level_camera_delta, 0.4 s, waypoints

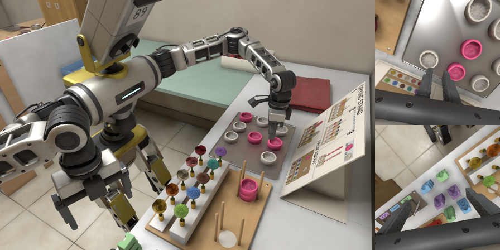R -199 442 313, 0 100 0, 80 0 60, 110. L 281 571 693, -1 100 0, 27 0 96, 20. Base. Camera 1489, -2 60 80, 100 4 0

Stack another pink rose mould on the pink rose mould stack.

R500500500 L548559580500483499500 B500500500
